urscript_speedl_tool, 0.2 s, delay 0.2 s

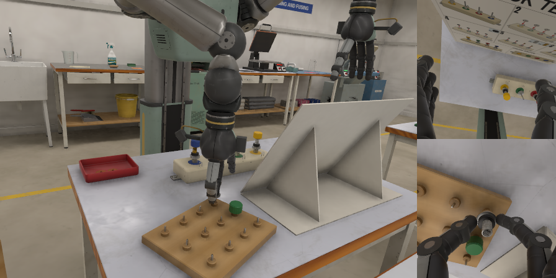R 35 303 579, 1 100 0, 23 0 97, 23, tips 0 -21 145, 23 104 128, 0 20 147, -23 104 128. L 379 45 798, 0 100 0, -76 0 -65, 126, tips 0 76 145, 23 -74 147, 0 -74 147, -23 -74 147. Base. Camera 357, 2 30 95, 100 -7 0

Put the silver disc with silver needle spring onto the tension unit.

speedl(in_tool([-0.007, 0.194, -0.116, 0.00, 0.00, 0.00]), a=5) # right
rq_move(238) # right
set_thumb([0.000, 0.000, 0.000]) # right
set_index([0.000, 0.000, 0.000]) # right
set_middle([0.000, 0.000, 0.000]) # right
set_ring([0.000, 0.000, 0.000]) # right
speedl(in_tool([0.000, 0.000, 0.000, 0.00, 0.00, 0.00]), a=5) # left
rq_move(0) # left
set_thumb([0.000, 0.000, 0.000]) # left
set_index([0.000, 0.000, 0.000]) # left
set_middle([0.000, 0.000, 0.000]) # left
set_ring([0.000, 0.000, 0.000]) # left
set_base([0.000, 0.000, 0.00])
